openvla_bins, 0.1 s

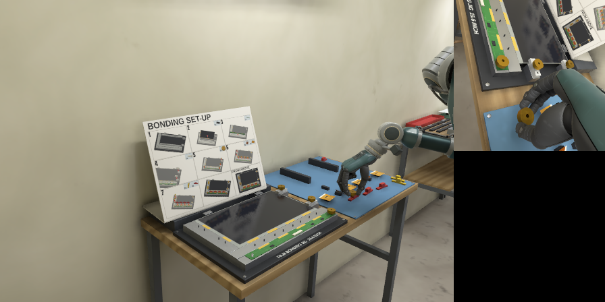R 415 133 1220, 1 95 30, -100 0 2, 18, tips 15 29 125, 24 62 125, 6 63 126, -10 43 56, -22 42 51. Base. Camera 565, 1 -95 -30

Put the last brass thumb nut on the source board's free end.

113 131 116 128 127 128 8 129 130 127 128 127 128 128 127 127 128 128 128 128 128 128 128 128 128
